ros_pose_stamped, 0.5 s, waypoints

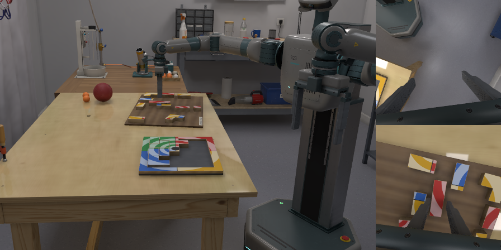R 382 -752 71, 0 0 -100, -57 -82 0, 44. L 603 425 259, 0 0 -100, 0 100 0, 128. Base. Camera 1484 1032 620, -56 -76 -33, -81 58 2
right_pose: {position: {x: 0.3821, y: -0.7518, z: 0.0712}, orientation: {x: -0.955, y: 0.296, z: 0.003, w: 0.001}}
right_gripper: {position: 0.0441}
left_pose: {position: {x: 0.6026, y: 0.4251, z: 0.2591}, orientation: {x: 0.000, y: -1.000, z: -0.001, w: 0.001}}
left_gripper: {position: 0.1280}
base: {forward: 0.0000, left: 0.0000, turn_left: 0.000}

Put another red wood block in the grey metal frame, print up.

right_pose: {position: {x: 0.3848, y: -0.7501, z: 0.0338}, orientation: {x: -0.955, y: 0.296, z: 0.003, w: 0.001}}
left_pose: {position: {x: 0.6025, y: 0.4253, z: 0.2591}, orientation: {x: 0.000, y: -1.000, z: 0.000, w: 0.001}}
